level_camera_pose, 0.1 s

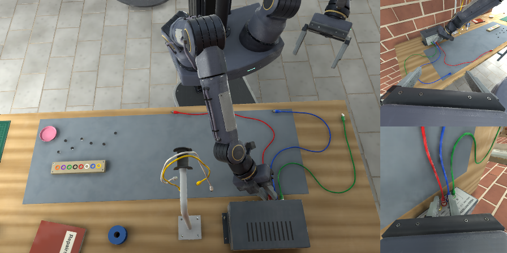R 213 909 178, 59 69 -42, 77 -64 2, 22. L 360 730 566, -40 54 -74, -83 13 54, 110. Base. Camera 939, -3 91 42, 100 3 0
R553727295559569458577436502022 L590682391460554426417513554110 B500500500

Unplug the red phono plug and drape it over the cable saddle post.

R554728294559569458577436502000 L590683391
